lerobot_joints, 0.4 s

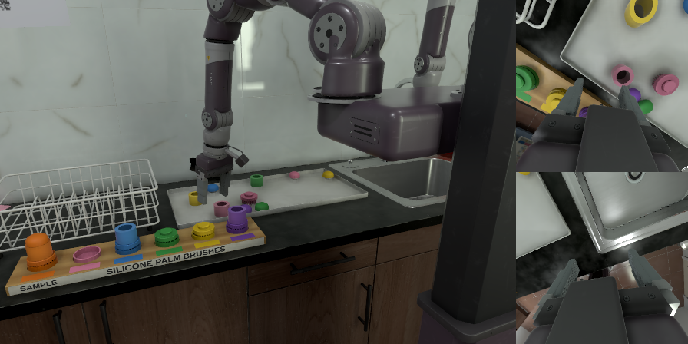R joints 12 7 54 112 -6 -1 6, 327 -245 200, 12 -3 -99, -21 -98 0, 94. L joints 27 50 34 89 1 -2 -1, 409 367 85, 15 8 -99, 45 -89 0, 67. Torso joints 921. Base. Camera -492 554 451, 89 -32 -31, -34 -94 -2
{"right_j1.pos": 12.1, "right_j2.pos": 7.4, "right_j3.pos": 54.0, "right_j4.pos": 111.8, "right_j5.pos": -5.7, "right_j6.pos": -0.6, "right_j7.pos": 5.6, "right_grip.pos": 100, "left_j1.pos": 27.0, "left_j2.pos": 49.9, "left_j3.pos": 33.6, "left_j4.pos": 88.8, "left_j5.pos": 1.3, "left_j6.pos": -1.8, "left_j7.pos": -1.3, "left_grip.pos": 72, "t1.pos": 920.7, "forward.pos": 0.0, "left.pos": 0.0, "turn_left.pos": 0.0}

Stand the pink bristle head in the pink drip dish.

{"right_j1.pos": 12.1, "right_j2.pos": 7.5, "right_j3.pos": 53.8, "right_j4.pos": 112.0, "right_j5.pos": -5.8, "right_j6.pos": -0.8, "right_j7.pos": 5.7, "right_grip.pos": 100, "left_j1.pos": 12.6, "left_j2.pos": 52.6, "left_j3.pos": 30.7, "left_j4.pos": 85.6, "left_j5.pos": -1.8, "left_j6.pos": -0.1, "left_j7.pos": 1.8, "left_grip.pos": 72, "t1.pos": 920.7, "forward.pos": 0.1, "left.pos": 0.0, "turn_left.pos": 0.0}
